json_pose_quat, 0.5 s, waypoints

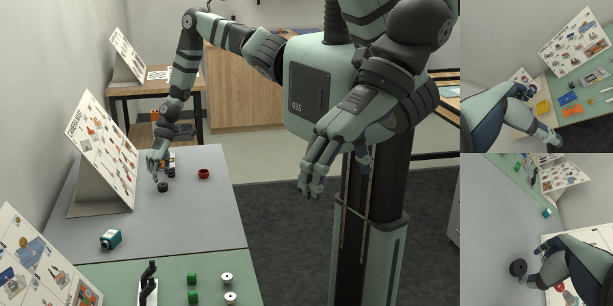R 340 -447 55, 0 0 -100, 82 58 0, 30, tips 12 10 104, 12 68 105, 5 37 62, -8 34 55. L 397 396 442, 0 0 -100, -100 0 0, 81, tips 13 10 103, 18 -89 104, 3 -89 105, -11 -90 102. Base. Camera 750 774 710, -43 -80 -42, -87 49 -3
{"right": {"position": [0.340, -0.447, 0.055], "rotation": [0.001, 0.460, 0.888, 0.001], "gripper": 0.030, "thumb": [0.012, 0.010, 0.104], "index": [0.012, 0.068, 0.105], "middle": [0.005, 0.037, 0.062], "ring": [-0.008, 0.034, 0.055]}, "left": {"position": [0.397, 0.396, 0.442], "rotation": [0.001, 0.707, -0.707, -0.001], "gripper": 0.081, "thumb": [0.013, 0.010, 0.103], "index": [0.018, -0.089, 0.104], "middle": [0.003, -0.089, 0.105], "ring": [-0.011, -0.090, 0.102]}, "base": [0.000, 0.000, 0.000]}

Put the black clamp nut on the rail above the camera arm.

{"right": {"position": [0.339, -0.448, 0.020], "ring": [-0.008, 0.034, 0.056]}}
